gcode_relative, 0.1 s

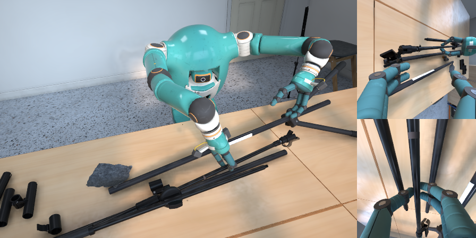R 732 -125 115, 9 35 -93, -97 -16 -16, 6, tips 0 -12 145, 12 11 146, -12 13 146. L 631 139 203, 29 -58 -76, -4 -80 60, 82, tips 0 78 141, 12 -21 147, -12 -22 146. Camera 1230 -389 697, -80 18 -58, 25 97 -6

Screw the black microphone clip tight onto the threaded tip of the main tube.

T1 G91 G1 X0.0 Y0.0 Z0.0 A0.0 B0.0 C0.0 S0.0
T2 G91 G1 X-0.9 Y0.1 Z-0.6 A0.0 B0.0 C0.0 S88.3
T2 M100 (thumb) 0.0 1.9 -1.1
